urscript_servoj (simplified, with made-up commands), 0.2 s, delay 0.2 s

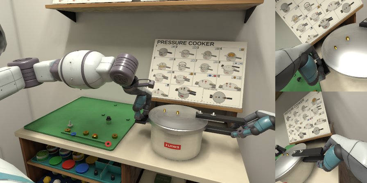R joints 98 61 -54 81 126 -58 9, 827 -321 109, -21 80 -57, 97 25 0, 10, tips 22 37 153, 23 81 154, 9 55 78. L joints 127 34 -83 114 57 -95 86, 738 22 102, -1 0 -100, -99 -16 1, 2, tips 25 -40 134, 27 -71 136, 9 -55 85. Torso joints 293. Base. Camera 137 -352 455, 79 52 -32, 56 -83 1
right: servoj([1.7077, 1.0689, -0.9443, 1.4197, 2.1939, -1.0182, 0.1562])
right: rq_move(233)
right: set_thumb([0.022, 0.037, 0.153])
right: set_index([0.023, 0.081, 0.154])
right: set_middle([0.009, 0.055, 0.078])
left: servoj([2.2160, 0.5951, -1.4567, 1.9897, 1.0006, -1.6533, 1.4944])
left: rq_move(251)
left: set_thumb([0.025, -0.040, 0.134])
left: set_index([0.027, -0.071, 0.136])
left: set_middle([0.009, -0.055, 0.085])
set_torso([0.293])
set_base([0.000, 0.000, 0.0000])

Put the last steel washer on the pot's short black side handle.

right: servoj([1.7082, 1.0683, -0.9445, 1.4191, 2.1940, -1.0193, 0.1561])
right: rq_move(255)
right: set_thumb([0.025, 0.067, 0.142])
right: set_index([0.028, 0.052, 0.143])
left: rq_move(248)
left: set_thumb([0.025, -0.039, 0.134])
left: set_index([0.027, -0.072, 0.136])
set_base([0.000, 0.000, 0.0001])
